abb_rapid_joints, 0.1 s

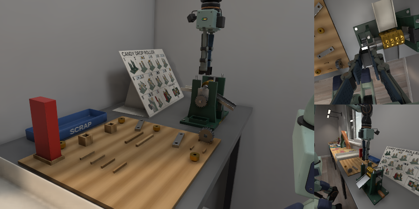R joints 20 16 -18 102 6 65 -38, 399 -257 231, -1 2 -100, -4 -100 -2, 22. Torso joints 326. Base. Camera 150 548 312, 47 -84 -28, -87 -49 3
MoveAbsJ [20.1,15.8,-18.0,101.6,6.0,64.5,-37.6], vmax, fine, tool0;
g_MoveTo 22.4;
Set_torso [325.6];
Set_base [0.0,0.0,0.0];

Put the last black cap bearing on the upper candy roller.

MoveAbsJ [21.7,17.5,-17.8,101.6,6.5,62.3,-41.8], vmax, fine, tool0;
g_MoveTo 12.6;
Set_base [-0.2,-0.1,0.0];
